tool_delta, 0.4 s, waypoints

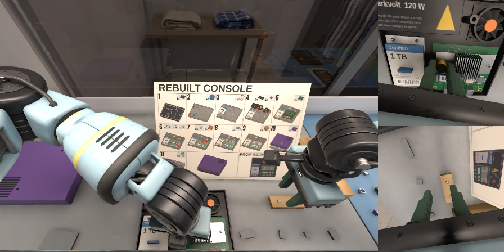R 238 410 157, 0 100 0, -2 0 100, 34. L -16 468 90, 0 100 0, 99 0 -14, 20. Base. Head 0 48. Camera 522, 0 74 68, 100 0 0

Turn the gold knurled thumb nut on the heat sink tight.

R500500500 L501500499500500610489 B500500500
